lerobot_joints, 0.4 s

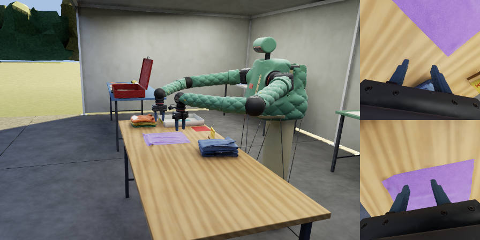R joints 80 35 -87 85 -98 86 140, 889 -160 115, 0 0 -100, -100 0 0, 48. L joints 78 39 -85 96 81 -89 -7, 820 162 132, -1 0 -100, -90 -44 1, 51. Torso joints 679. Base. Camera 1352 1800 644, -30 -92 -25, -95 30 3
{"right_j1.pos": 79.9, "right_j2.pos": 34.6, "right_j3.pos": -86.9, "right_j4.pos": 84.6, "right_j5.pos": -98.3, "right_j6.pos": 86.1, "right_j7.pos": 140.1, "right_grip.pos": 44, "left_j1.pos": 78.5, "left_j2.pos": 39.5, "left_j3.pos": -84.6, "left_j4.pos": 96.3, "left_j5.pos": 80.7, "left_j6.pos": -88.9, "left_j7.pos": -7.2, "left_grip.pos": 46, "t1.pos": 678.8, "forward.pos": 0.0, "left.pos": 0.0, "turn_left.pos": 0.0}

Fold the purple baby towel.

{"right_j1.pos": 78.4, "right_j2.pos": 34.6, "right_j3.pos": -87.4, "right_j4.pos": 85.4, "right_j5.pos": -99.5, "right_j6.pos": 84.8, "right_j7.pos": 141.3, "right_grip.pos": 44, "left_j1.pos": 78.5, "left_j2.pos": 33.7, "left_j3.pos": -85.2, "left_j4.pos": 89.9, "left_j5.pos": 79.9, "left_j6.pos": -88.0, "left_j7.pos": -22.2, "left_grip.pos": 46, "t1.pos": 678.7, "forward.pos": 0.0, "left.pos": 0.0, "turn_left.pos": 0.0}
